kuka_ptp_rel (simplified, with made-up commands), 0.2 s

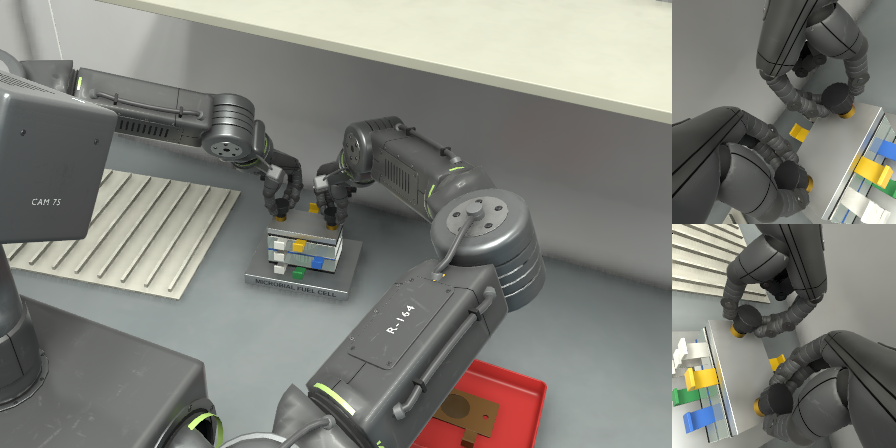R joints 108 24 -115 75 111 -41 -3, 629 -45 922, 0 -2 -100, 67 74 -1, 20, tips 9 22 104, 21 55 105, 6 55 105, -8 34 53, -17 32 48. L joints 112 21 -117 87 80 -51 59, 614 37 923, -2 1 -100, -97 24 2, 21, tips 13 -21 104, 20 -55 106, 5 -55 105, -8 -34 52, -17 -33 48. Torso joints 617. Base. Camera -169 -349 1575, 74 27 -62, 38 -92 4

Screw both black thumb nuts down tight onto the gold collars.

R: PTP_REL {A1 5.66, A2 -5.14, A3 -7.23, A4 4.11, A5 -14.41, A6 -2.53, A7 37.68}
R: GRIP(5.1)
R: SET_thumb({thumb_x 1.4, thumb_y 0.7, thumb_z -1.0})
R: SET_ring({ring_x 0.1, ring_y 0.0, ring_z -1.4})
R: SET_little({little_x 0.5, little_y 1.0, little_z -1.4})
L: PTP_REL {A1 -6.32, A2 2.67, A3 8.12, A4 -5.86, A5 15.04, A6 0.46, A7 -36.97}
L: GRIP(6.4)
L: SET_ring({ring_x 0.0, ring_y 0.0, ring_z -1.3})
L: SET_little({little_x 0.5, little_y -1.0, little_z -1.4})
